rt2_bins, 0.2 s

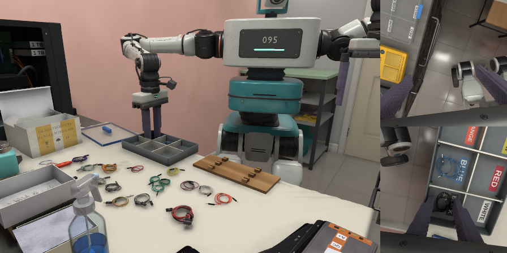R 313 -375 17, 0 0 -100, 93 -36 0, 37. L 315 265 182, 0 0 -100, 0 -100 0, 128. Camera 1098 -43 331, -92 -23 -31, -24 97 0

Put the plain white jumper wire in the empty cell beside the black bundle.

0 128 128 140 128 128 128 170 128 128 128 128 128 128 0
